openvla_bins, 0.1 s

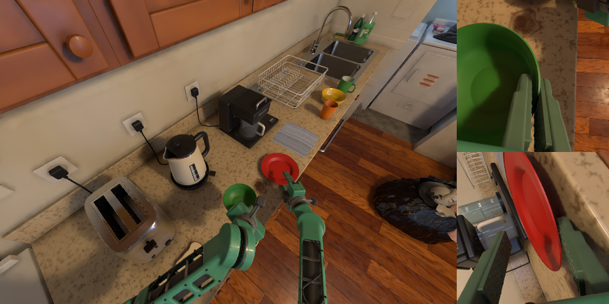R 254 117 773, -8 -53 84, 3 84 53, 52. L 84 201 604, 30 -2 96, 65 74 -19, 6. Base. Camera 1639, 0 -60 -80

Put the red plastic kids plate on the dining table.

128 128 128 128 128 128 29 128 128 128 128 128 128 1 128 128 128
